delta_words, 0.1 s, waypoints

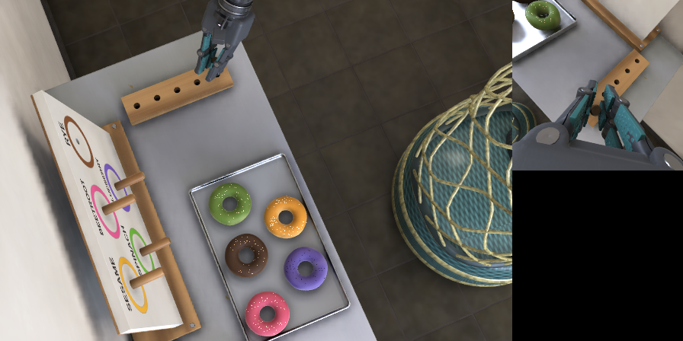R -89 1338 564, -32 83 -45, -80 1 59, 14. Camera 1428, 0 97 25, 100 0 0

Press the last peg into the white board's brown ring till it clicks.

R up 19 near 1 tipaway 0 close 14
